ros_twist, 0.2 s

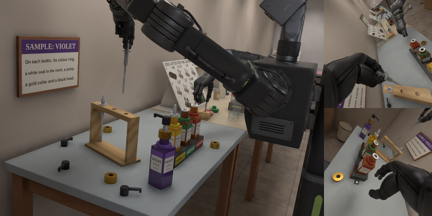R 364 -197 972, 0 0 -100, 41 91 0, 37, tips 13 15 104, 20 64 105, 5 64 105, -9 34 56, -18 33 50. L 533 149 1178, 0 0 -100, -29 96 0, 4, tips 13 -30 104, 21 -48 105, 5 -44 105, -8 -34 49, -18 -33 44. Base. Camera -52 1079 1249, 41 -88 -24, -89 -44 9

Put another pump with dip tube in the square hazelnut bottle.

right_twist: {linear: {x: 0.000, y: 0.000, z: 0.000}, angular: {x: 0.00, y: 0.00, z: 0.00}}
right_gripper: {position: 0.037}
right_thumb: {thumb_x: 0.000, thumb_y: 0.000, thumb_z: 0.000}
right_index: {index_x: 0.000, index_y: 0.000, index_z: 0.000}
right_middle: {middle_x: 0.000, middle_y: 0.000, middle_z: 0.000}
right_ring: {ring_x: 0.000, ring_y: 0.000, ring_z: 0.000}
right_little: {little_x: 0.000, little_y: 0.000, little_z: 0.000}
left_twist: {linear: {x: -0.171, y: -0.146, z: 0.010}, angular: {x: 0.00, y: -0.01, z: -0.43}}
left_gripper: {position: 0.000}
left_thumb: {thumb_x: -0.001, thumb_y: -0.001, thumb_z: 0.001}
left_index: {index_x: 0.000, index_y: 0.000, index_z: 0.000}
left_middle: {middle_x: 0.000, middle_y: -0.004, middle_z: 0.000}
left_ring: {ring_x: -0.005, ring_y: -0.004, ring_z: -0.003}
left_little: {little_x: -0.001, little_y: -0.004, little_z: -0.006}
cmd_vel: {linear: {x: 0.000, y: 0.000}, angular: {z: 0.00}}
